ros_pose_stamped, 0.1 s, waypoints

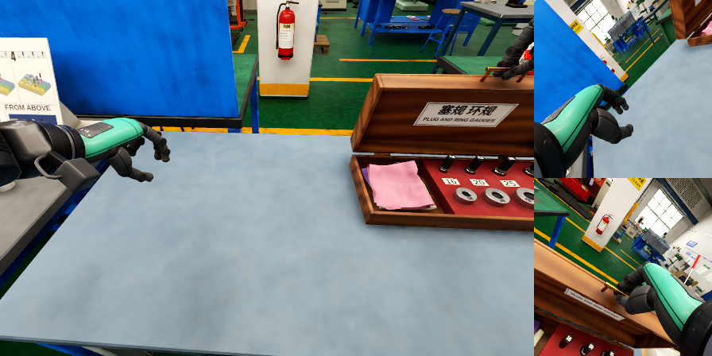R 653 -427 265, 37 1 -93, 93 0 37, 0, tips 16 42 123, 26 51 126, 5 49 123, -10 43 56, -22 42 51. L 466 244 153, 33 -11 -94, -89 31 -34, 29, tips 15 -25 124, 24 -69 125, 6 -69 125, -10 -41 66, -22 -40 59. Base. Head 4 36. Camera 151 6 441, 71 6 -70, 7 -100 -1
right_pose: {position: {x: 0.6531, y: -0.4270, z: 0.2646}, orientation: {x: 0.696, y: 0.693, z: 0.134, w: 0.130}}
right_gripper: {position: 0.0000}
right_thumb: {thumb_x: 0.0155, thumb_y: 0.0423, thumb_z: 0.1228}
right_index: {index_x: 0.0256, index_y: 0.0509, index_z: 0.1257}
right_middle: {middle_x: 0.0054, middle_y: 0.0493, middle_z: 0.1232}
right_ring: {ring_x: -0.0104, ring_y: 0.0427, ring_z: 0.0559}
right_little: {little_x: -0.0221, little_y: 0.0416, little_z: 0.0506}
left_pose: {position: {x: 0.4661, y: 0.2436, z: 0.1531}, orientation: {x: -0.569, y: 0.804, z: -0.139, w: 0.104}}
left_gripper: {position: 0.0289}
left_thumb: {thumb_x: 0.0153, thumb_y: -0.0248, thumb_z: 0.1243}
left_index: {index_x: 0.0240, index_y: -0.0687, index_z: 0.1250}
left_middle: {middle_x: 0.0061, middle_y: -0.0686, middle_z: 0.1255}
left_ring: {ring_x: -0.0101, ring_y: -0.0407, ring_z: 0.0660}
left_little: {little_x: -0.0219, little_y: -0.0396, little_z: 0.0592}
base: {forward: 0.0000, left: 0.0000, turn_left: 0.000}
head: {pan: 0.071, tilt: 0.627}

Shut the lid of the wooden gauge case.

right_pose: {position: {x: 0.6331, y: -0.4284, z: 0.2646}, orientation: {x: 0.691, y: 0.695, z: 0.143, w: 0.137}}
right_thumb: {thumb_x: 0.0170, thumb_y: 0.0619, thumb_z: 0.1140}
right_index: {index_x: 0.0203, index_y: 0.0387, index_z: 0.1202}
right_middle: {middle_x: 0.0054, middle_y: 0.0413, middle_z: 0.1192}
right_ring: {ring_x: -0.0106, ring_y: 0.0430, ring_z: 0.0558}
right_little: {little_x: -0.0216, little_y: 0.0416, little_z: 0.0509}
left_pose: {position: {x: 0.4662, y: 0.2437, z: 0.1527}, orientation: {x: -0.570, y: 0.802, z: -0.142, w: 0.105}}
left_gripper: {position: 0.0297}
left_thumb: {thumb_x: 0.0152, thumb_y: -0.0245, thumb_z: 0.1246}
left_ring: {ring_x: -0.0101, ring_y: -0.0407, ring_z: 0.0661}
left_little: {little_x: -0.0214, little_y: -0.0397, little_z: 0.0587}
base: {forward: 0.0002, left: -0.0002, turn_left: 0.000}
head: {pan: 0.066, tilt: 0.623}
